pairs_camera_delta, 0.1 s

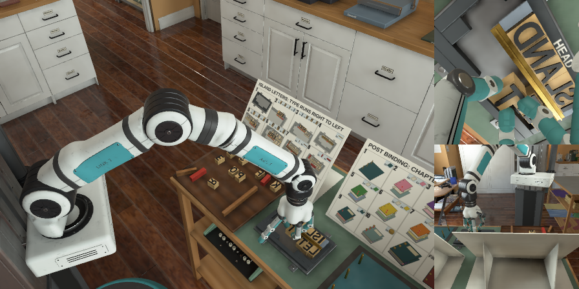R 236 265 1151, 5 73 68, 65 49 -57, 24, tips 0 -20 147, 105 -34 136, 12 16 147, -12 16 146, -105 -34 136. Base. Camera 1057, -5 -73 -68

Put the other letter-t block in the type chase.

position x=+0 y=+0 z=+0 grip=-15 thumb thumb_x=+0 thumb_y=+3 thumb_z=-1 index index_x=+3 index_y=-1 index_z=-3 middle middle_x=+0 middle_y=-3 middle_z=-1 ring ring_x=+1 ring_y=-2 ring_z=-1 little little_x=+0 little_y=+0 little_z=+0 | base forward=+0 left=+0 turn_left=+0.0
